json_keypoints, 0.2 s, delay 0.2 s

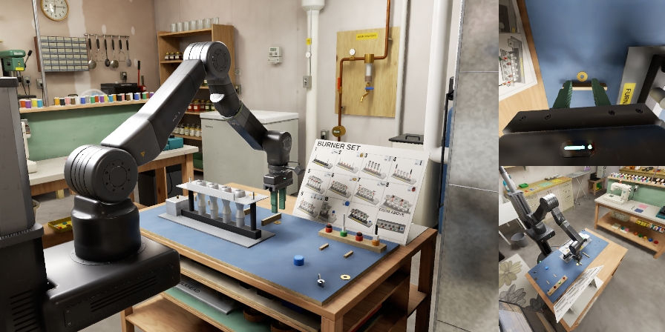R 679 3 68, 0 0 -100, -99 -10 0, 35. Base. Camera -365 -853 524, 71 67 -22, 68 -73 -2
{"arm": {"points": [679.1, 3.1, 188.0, 706.4, 5.8, 67.9, 651.2, 0.2, 68.0]}, "base": [0.0, 0.0, 0.000]}

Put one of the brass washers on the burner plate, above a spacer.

{"arm": {"points": [678.4, 3.6, 181.7, 706.0, 6.0, 61.7, 650.8, 0.9, 61.7]}}
